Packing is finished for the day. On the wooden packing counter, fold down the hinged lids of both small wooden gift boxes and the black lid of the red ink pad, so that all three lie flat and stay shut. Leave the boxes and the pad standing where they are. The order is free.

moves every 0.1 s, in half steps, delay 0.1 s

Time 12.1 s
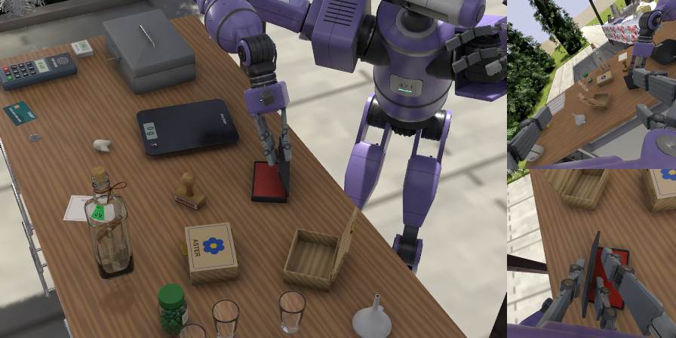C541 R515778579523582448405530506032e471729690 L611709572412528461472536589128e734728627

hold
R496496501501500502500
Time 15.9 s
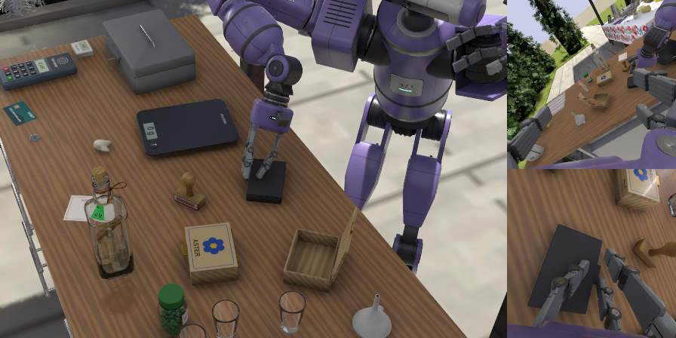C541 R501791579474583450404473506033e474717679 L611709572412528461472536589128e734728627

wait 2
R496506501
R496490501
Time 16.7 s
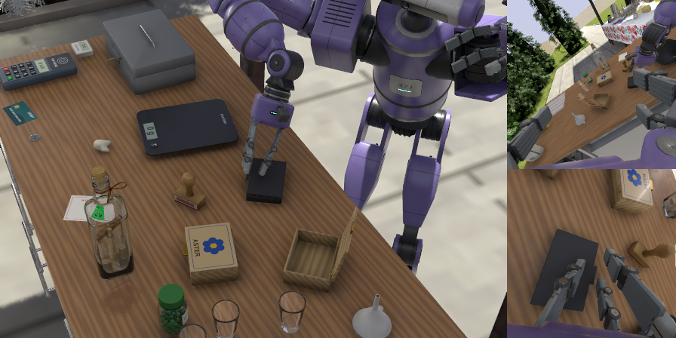C541 R502784578472582450404472508032e476714676 L611708572412528461472536589128e734728627

R510496486499502503500
hold
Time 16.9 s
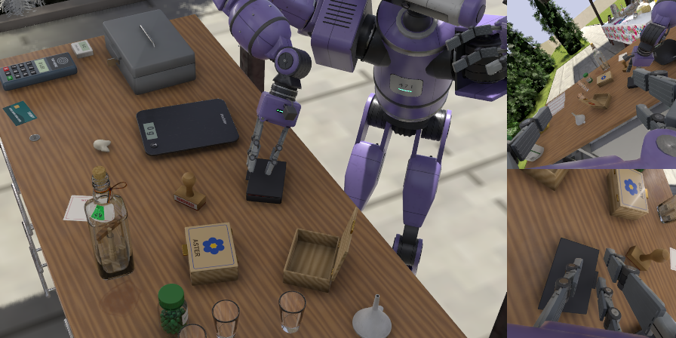C541 R505783575470581450405471509032e477711674 L611709571412528461472536589128e734728627

hold
hold
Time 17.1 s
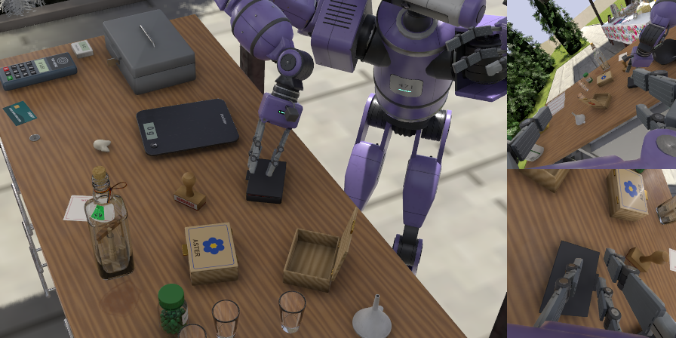C541 R504783575470581450405471510032e477711674 L611709571412528461472536589128e734728627

hold
hold
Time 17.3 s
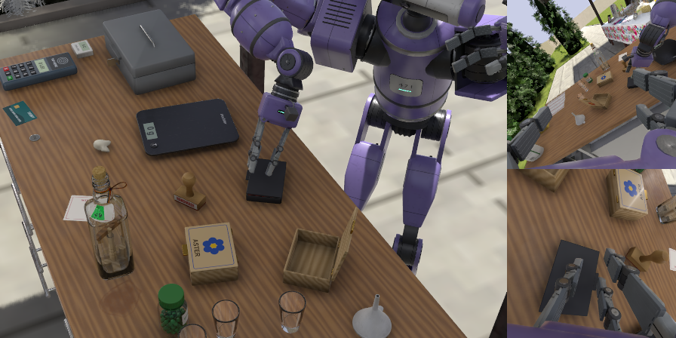C541 R504783575470581450405471510032e477711674 L611709572412528461472536589128e734728627

R501502497
R505504496
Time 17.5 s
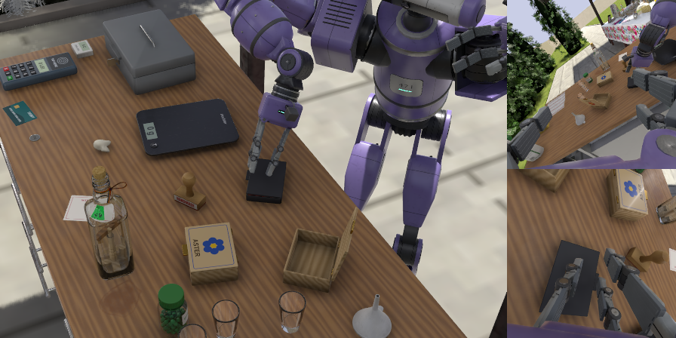C541 R504783575470581450405471510032e477711673 L611709571412528461472536589128e734728627

R506504494499502503500
R508506493
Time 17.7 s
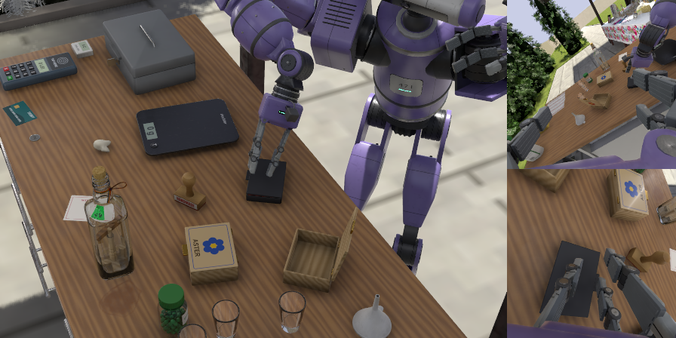C541 R505784575470581450405470510032e478710672 L611709572412528461472536589128e734728627

R506508494
R505508494498502501500
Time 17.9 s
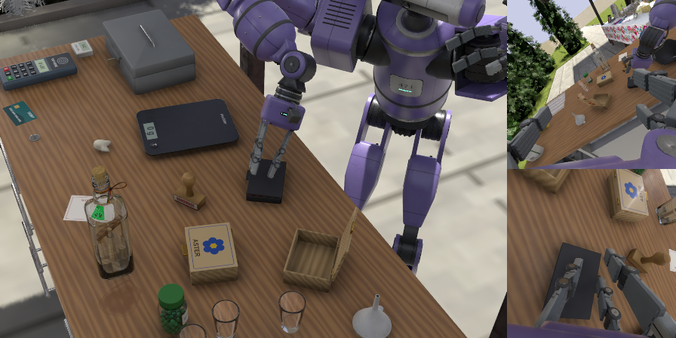C541 R506784574469581450405470511032e479709670 L611709571412528461472536589128e734728627

R503506497
R502506499
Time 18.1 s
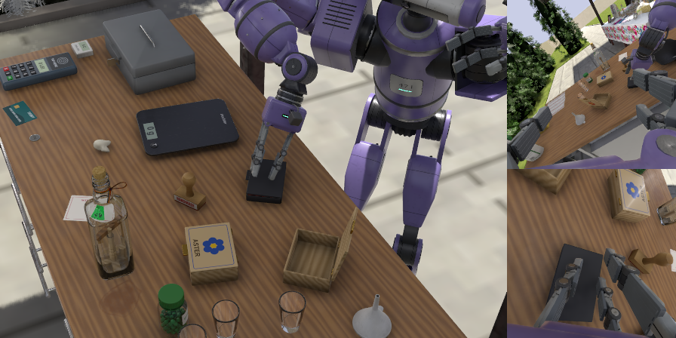C541 R506785573468580450406469512032e479708669 L611709572412528461472536589128e734728627

R502508499
R500510500
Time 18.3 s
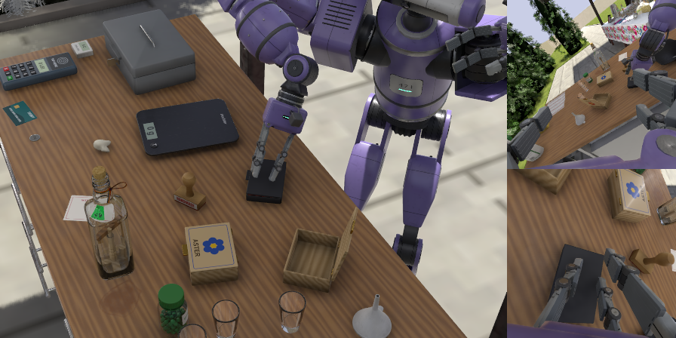C541 R507786573468580450406469512032e479708669 L611709572412528461472536589128e734728627

R500510500
R500512500
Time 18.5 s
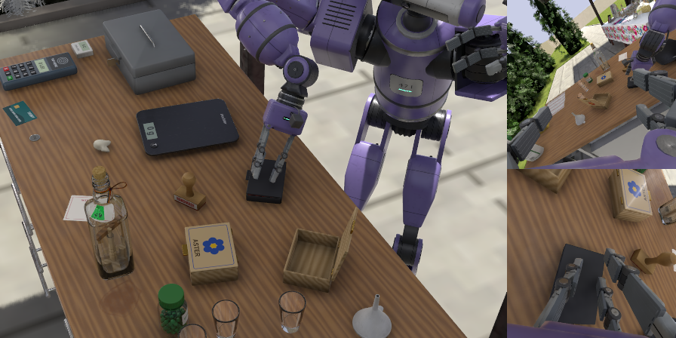C541 R507787573468580450405469512032e480708668 L611709571412528461472536589128e734728627

R500512500
R500512500
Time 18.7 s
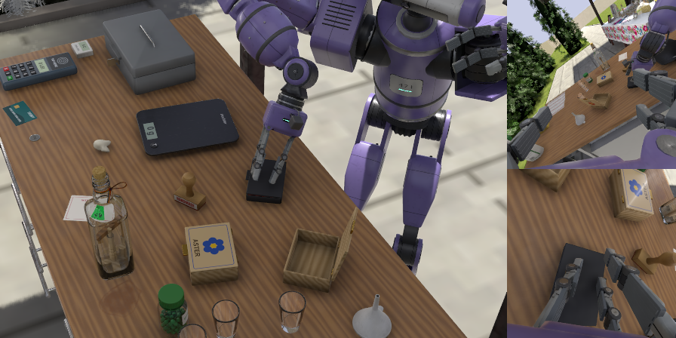C541 R507788573468580449406469512032e480708668 L611709572412528461472536589128e734728627

R498514501500500500500
R498518501
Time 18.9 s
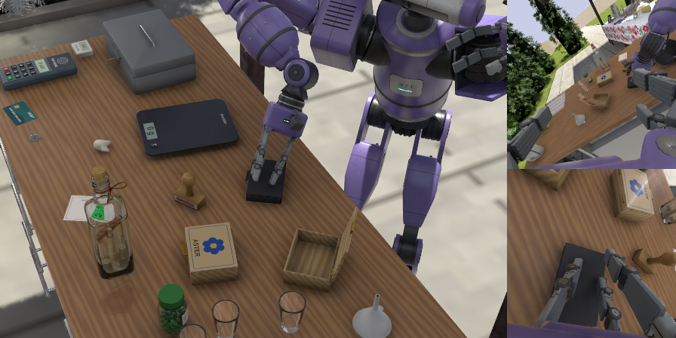C541 R507788573467580449406468512033e480707667 L611709572412528461472536589128e734728627

R498522501
R497524499
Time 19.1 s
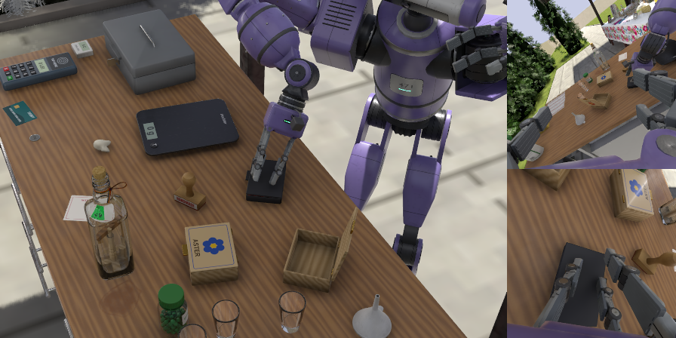C541 R507788573466579449406468512033e480707666 L611709572412528461472536589128e734728627

R497528499
R496530499
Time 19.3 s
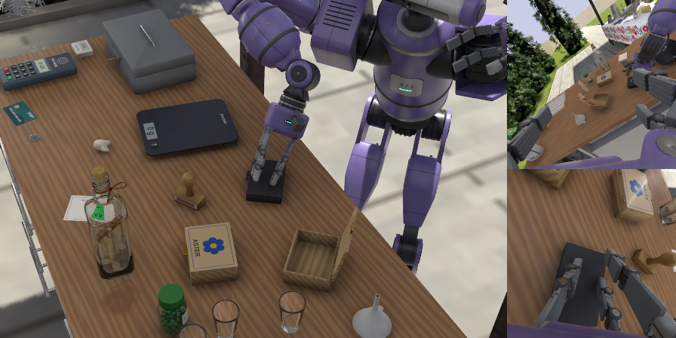C541 R507789573466579449406467512034e481707665 L611709572412528461472536589128e734728627

R496530499
R496532499
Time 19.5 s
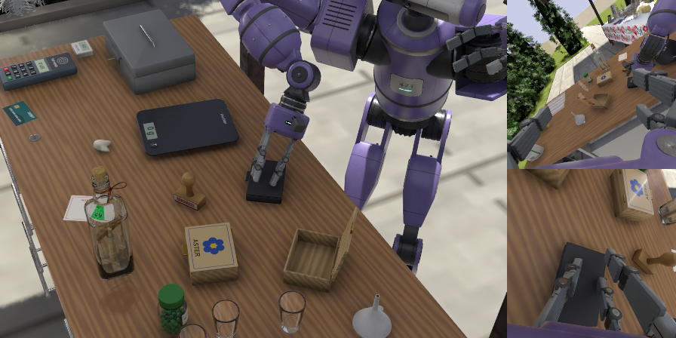C541 R507789573465579449406467512034e481707665 L611709572412528461472536589128e734728627

R496534499
R496536499
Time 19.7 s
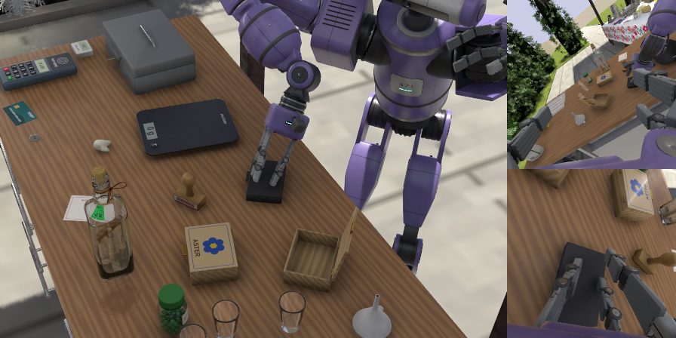C541 R507789573465579449407466512034e481707665 L611709572412528461472536589128e734728627

R497504497501500497500
R495502497501500496500
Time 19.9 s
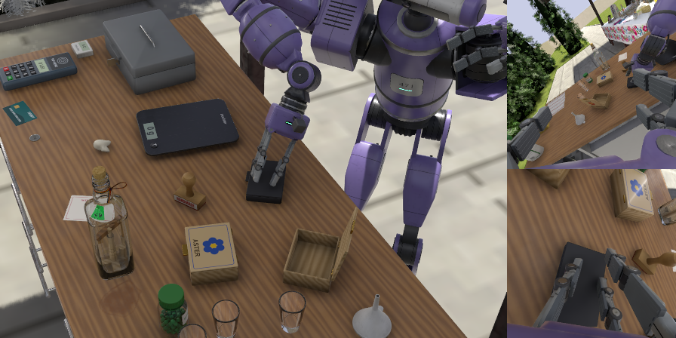C541 R507789573465579449407466511034e481706665 L611709572412528461472536589128e734728627

hold
hold
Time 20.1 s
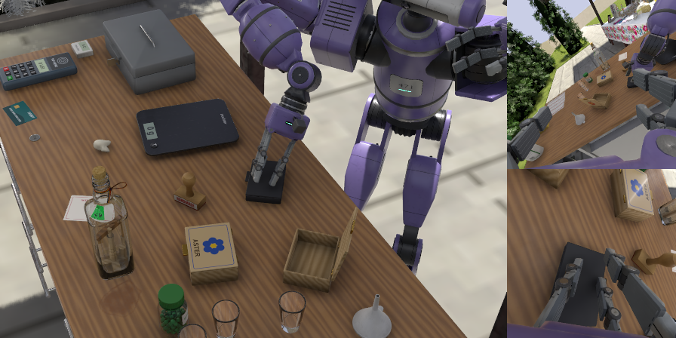C541 R507789573466579450406466511032e481707666 L611709571412528461472536589128e734728627

L501500502
hold
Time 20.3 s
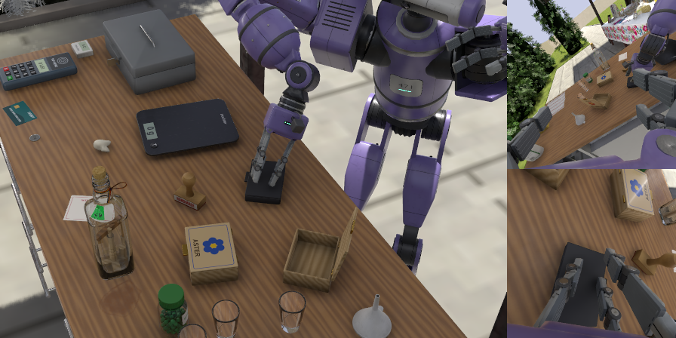C541 R507789573466579449406467511032e480707666 L611708572412528461472536589128e734728627

R499502503499500496540 L496504495502498499460
R499490504501500496540 L488508487504494499460
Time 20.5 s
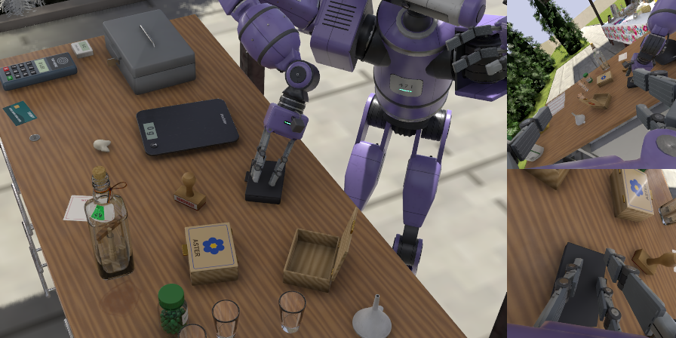C541 R507789573466579449406467512032e480707667 L611709571412528461472536589128e734728626

R496474508501500497540 L476514478508490498460
R489454512499502498540 L465526461511482496500
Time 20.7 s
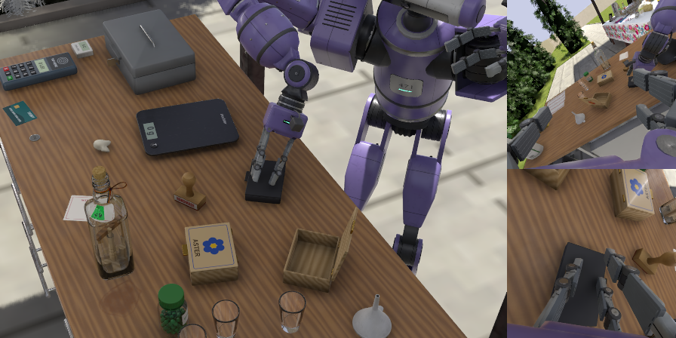C541 R507787574467580449406469511034e479708669 L609710570414530459470534589128e733725624

R479440515500502500540 L452534448515476495500
R464434520500500500540 L442540443519474494460
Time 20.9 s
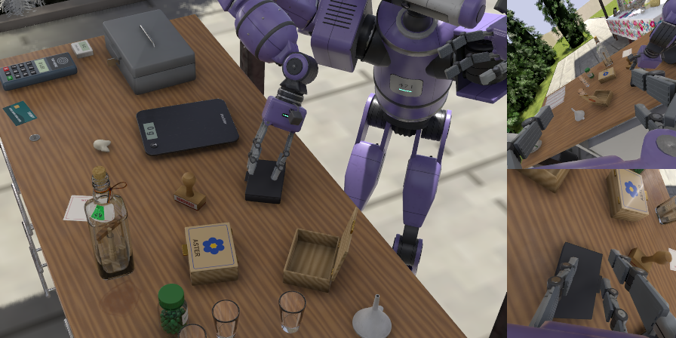C541 R505781575467580450406469512066e478710674 L605713565418534454463530588112e729720615

R450436522500500500540 L440540437520472496460
R514520491500500500540 L501502497500500500460
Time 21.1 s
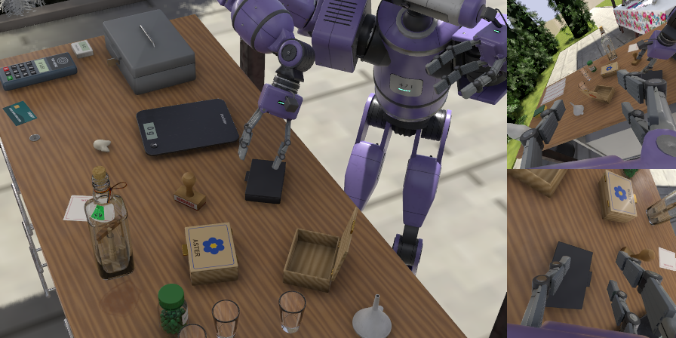C541 R500774578468580449406469512072e475716681 L602715563420536452460529587087e729719614

R536546480501500502540 L499504498502500499460
R518520490503500503540 L505504494502500499468
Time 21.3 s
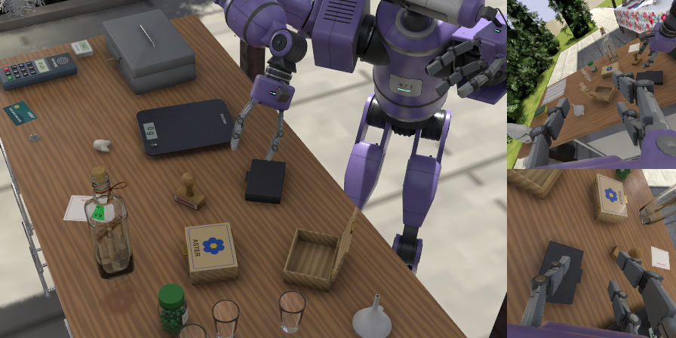C541 R503778577468580450406469512085e477710676 L601715563420536452460529587060e728719613

R500500500500500500535
L501502497
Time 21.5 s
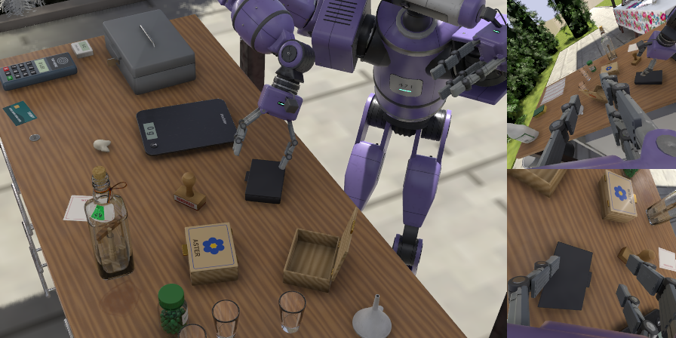C541 R503778576467580450406468512112e477710676 L602715563420536452460528587037e728719613

R502502499
hold
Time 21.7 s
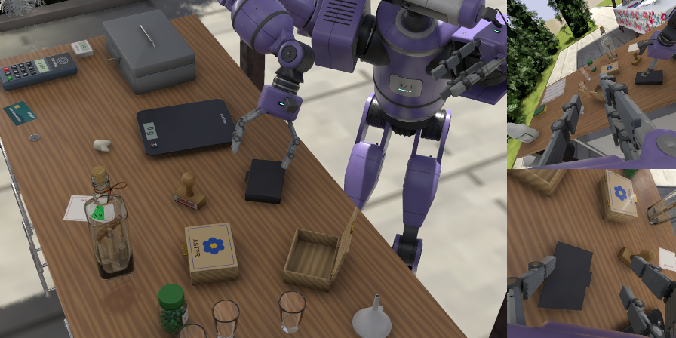C541 R503778576467580449406469512121e477710676 L602715563420536452460528587037e728719613

R501500497500500500460 L499500498500500500540
R499488498500500500460 L505496503498502501540
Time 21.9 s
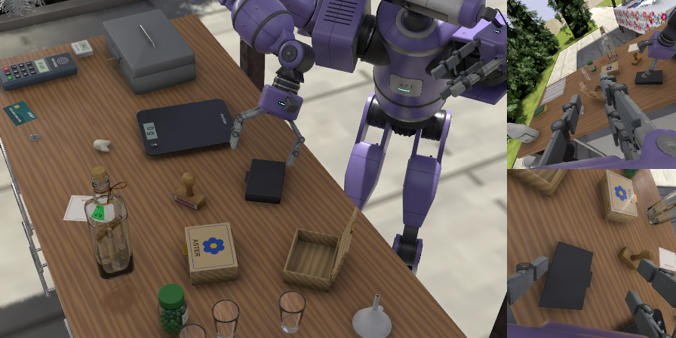C541 R503778576467580449406469512128e477710675 L602715563420536452460528587037e728719613

R497470499500500500460 L511492509496506501540
R494448502500500500460 L515492514494508502540
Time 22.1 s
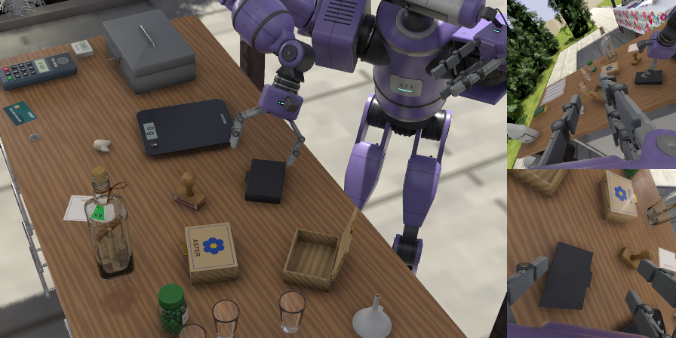C541 R503776576467580449406469512128e477710677 L603714563419536453461529588037e729720616

R491428505 L516490516494506502540
R483422507500500500460 L514490517496506501540
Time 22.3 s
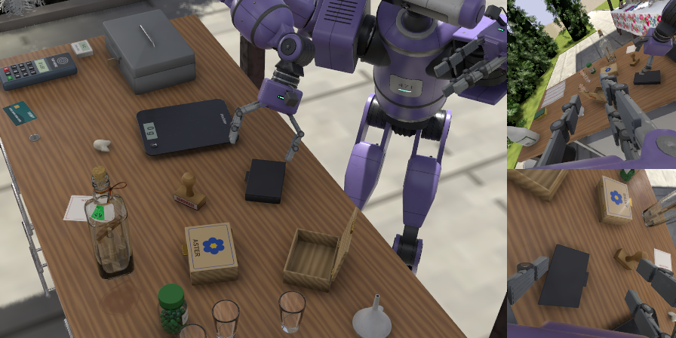C541 R503769576467580449406469512117e477711679 L604713565418534454464530588051e731721620

R478426509502500499460 L512490513496508501540
R479442507500502500460 L514490510494508502540
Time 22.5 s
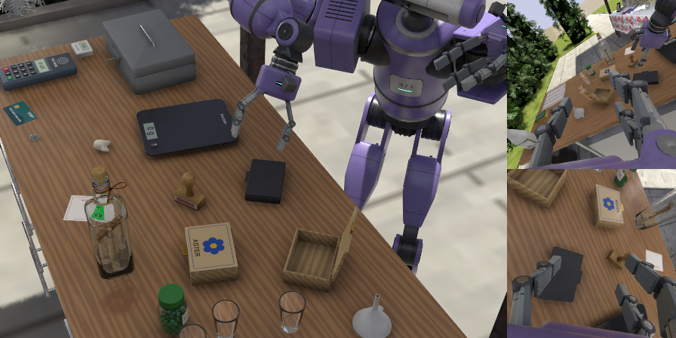C541 R500760577468580449406469512078e476712681 L606712567416533456466532588078e732722622

R485462505500502500469 L514490512495506504540
R490480503 L509494510499504503540
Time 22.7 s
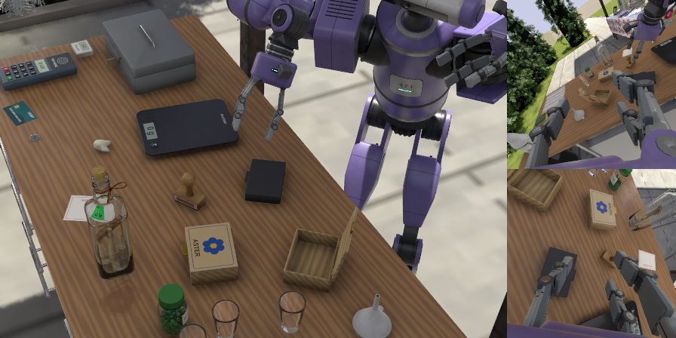C541 R498754578468580449406469512050e476713682 L607711568415531458468533589089e733724625

L501498504500502500531
hold
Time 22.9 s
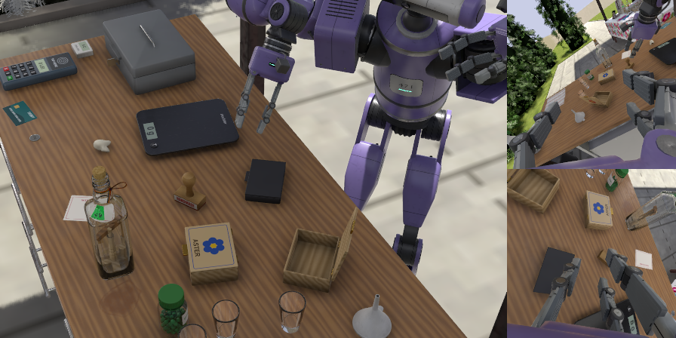C541 R498753579468580450406469512038e476713682 L608710569414530458469533589124e733724625

hold
hold
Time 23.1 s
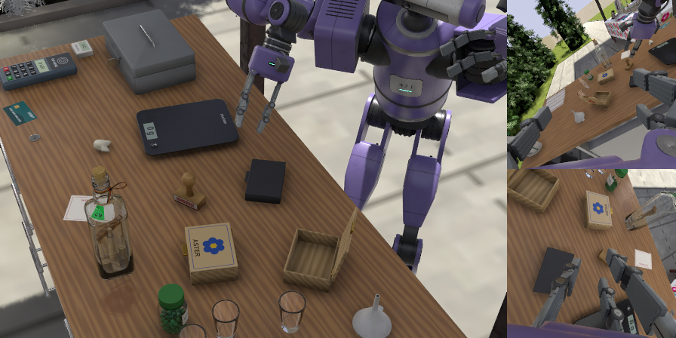C541 R497753578467580450406469512038e476713682 L608711569414530459469534589128e733724625

hold
hold
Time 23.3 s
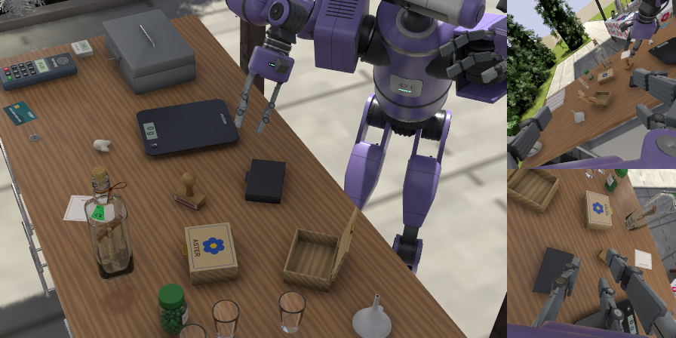C541 R498753578467580450406469512038e476713682 L608711569414530459469534589128e733724625

R497500499
R492498500497502499500
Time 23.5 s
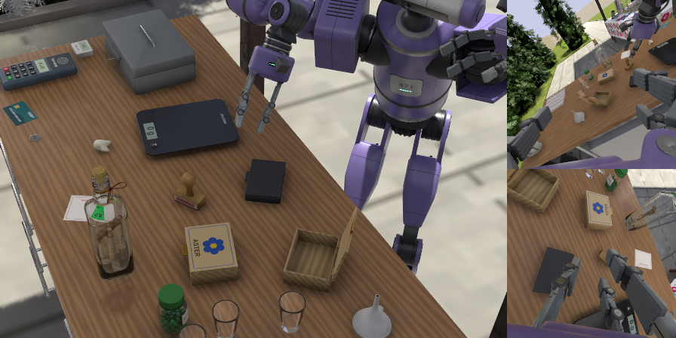C541 R498753578467580450406469512038e476713682 L608711569414530458469534589128e733724625

R485496500497504497500
R480494502496506495500
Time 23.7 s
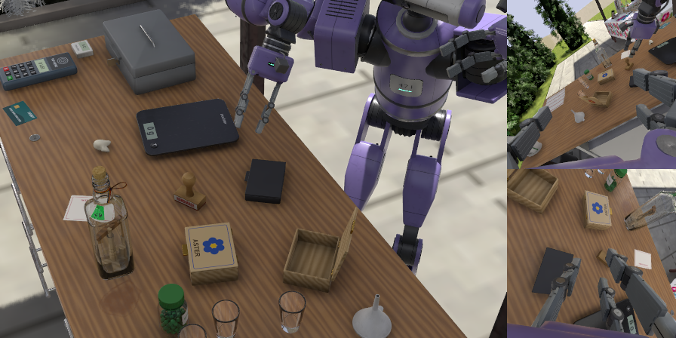C541 R496752578467580449406470514038e475714683 L608711569414530459469534589128e733724625

R475494501494510494500
R471494501494512494500
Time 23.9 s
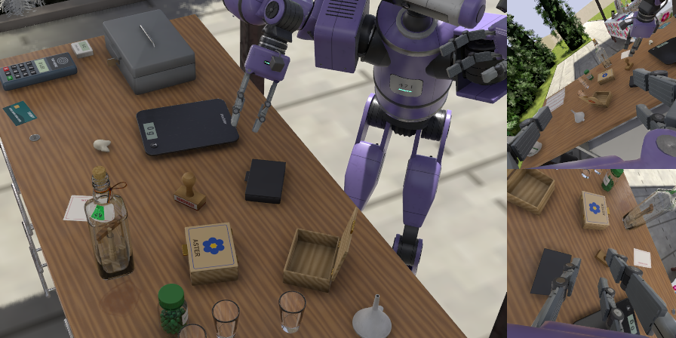C541 R494752579468580449405472517038e475716684 L608711569414530459469534589128e733724625

R465494501493512492500
R460494500491512490500
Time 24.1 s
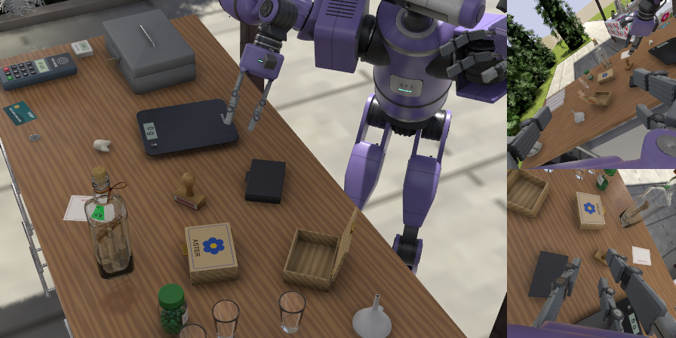C541 R490751579468579448406475522038e474719685 L608711569414530459469534589128e733724625

R458496500490514488500 L500500500
R460498498490514487500
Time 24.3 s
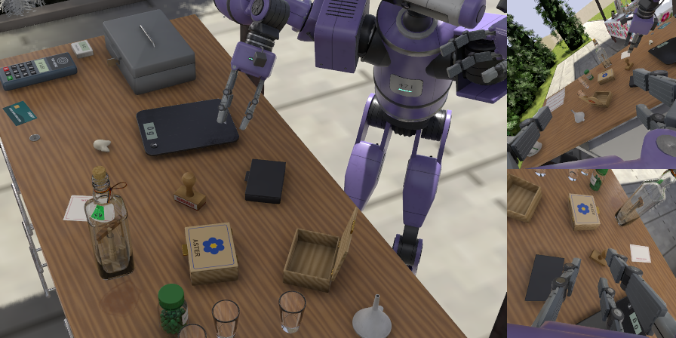C541 R486750579468579447406480527038e472722687 L608711569414530459469534589128e733724625

R459502496489514485500e485542507
R460506492490514482500e483550499
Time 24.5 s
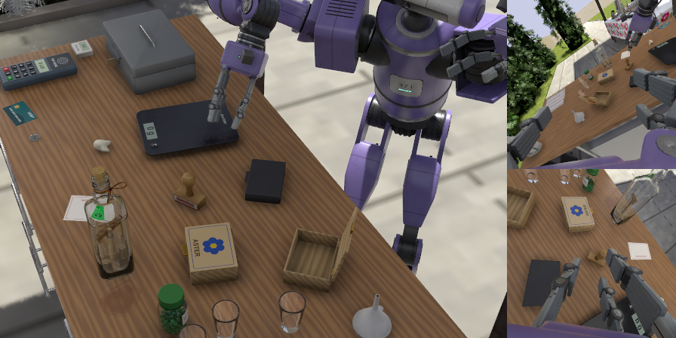C541 R481750579470578446406487533038e471726688 L608711569414530459469534589128e733724625

R460510485490514480500e482556491
R465518482492512480500e484556488
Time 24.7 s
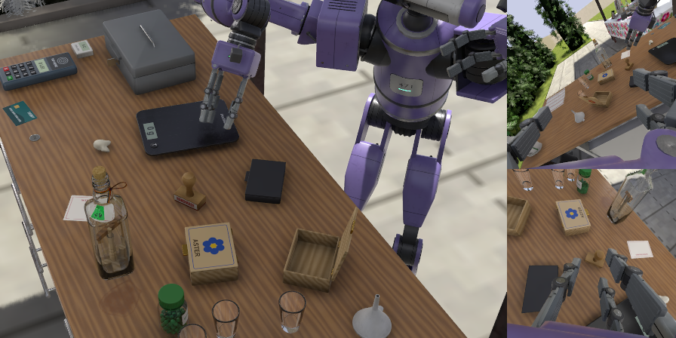C541 R477751577473578444408495538038e469733687 L608711569414530458469534589128e733724625

R474520477492512480500e486552481
R482522470492510480500e487556471
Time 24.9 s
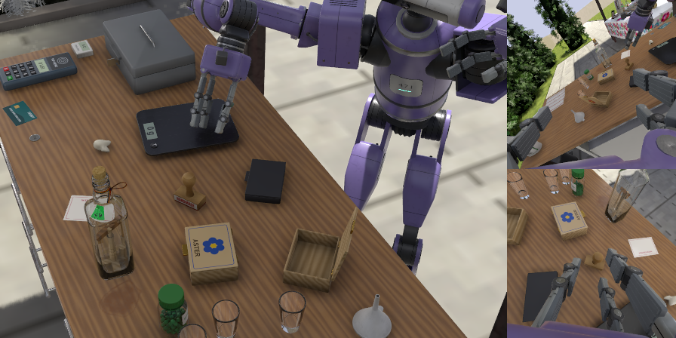C541 R473753575477578443410504542038e467738685 L608710569414530458469534589128e733724625

R490524461493508479500e488554462
R498528453493506479500e490550455
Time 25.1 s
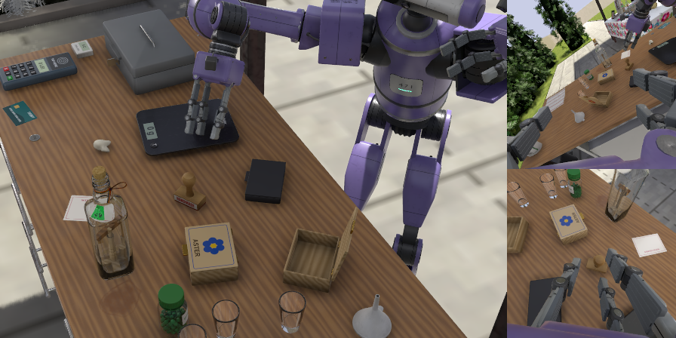C541 R471756572481579441412513545038e466745681 L608711569414530458469534589128e733724625

R510528445494502481500e494546447
R523526438496500480500e497544436
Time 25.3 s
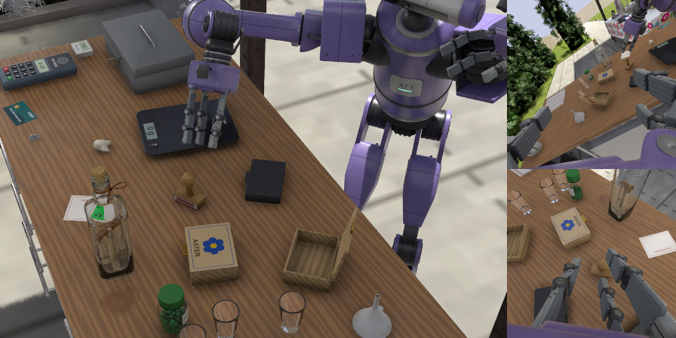C541 R472759566486579440414521547038e465750675 L608711569414530458469534589128e733724625

R533522431498498482500
R544520427500496485500
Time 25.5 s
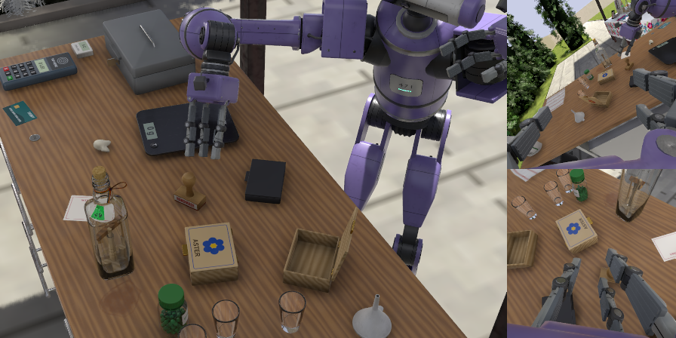C541 R475762559493579439416528546038e465754667 L608711569414530458469534589128e733724625

R556514424498494488500e509520422
R565510421499492490500e514510418
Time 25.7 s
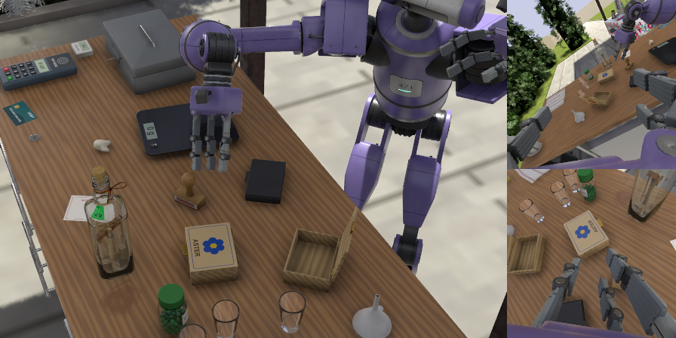C541 R480764550498579439417532545038e466757657 L608711569414530458469534589128e733724625

R574502422501492491500e519504414
R581496424503492495500e524492411
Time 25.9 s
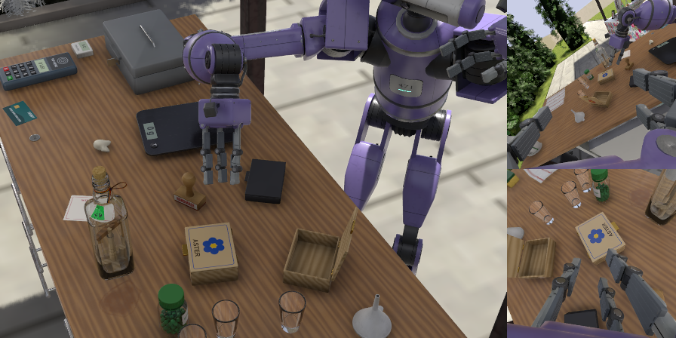C541 R488765541503580440416535542038e469757647 L608710569414530458469534589128e733724625

R586492427502490499500e529484411
R588488433501490502500e531478419
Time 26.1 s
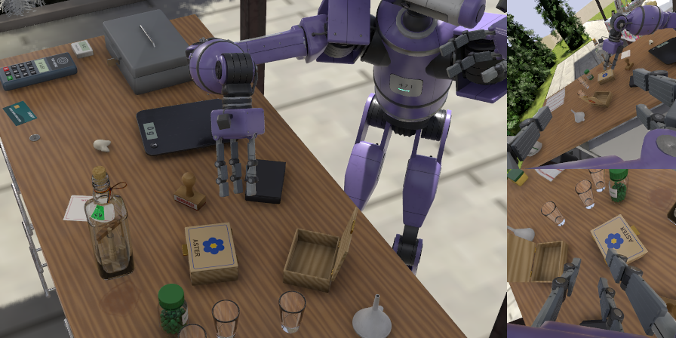C541 R497764533506581441416536540038e472755637 L608711568414530458469534589128e733724625

R588482439501490504500e535470424
R588478445500490506500e538464427
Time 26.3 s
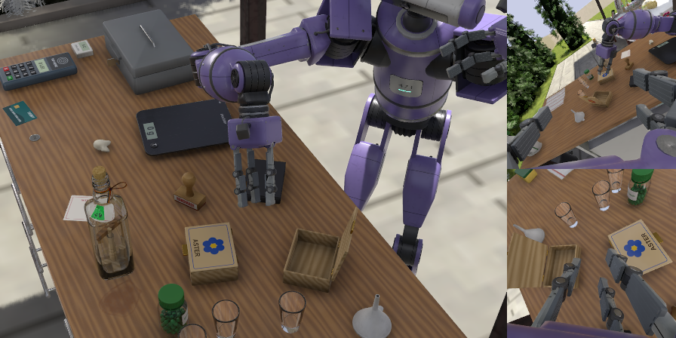C541 R507763525508581442414534537038e476752628 L608711568414530458469534589128e733724625

R585476450500490508500e540460435
R581476458499492511500e544458438
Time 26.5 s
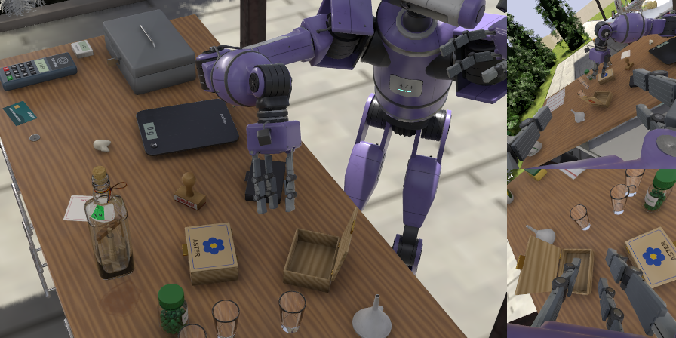C541 R517761519507582443411532534038e481747620 L608711569414530458469534589128e733724625

R577472463500494513500e541456450
R568476468500494513500e543456451
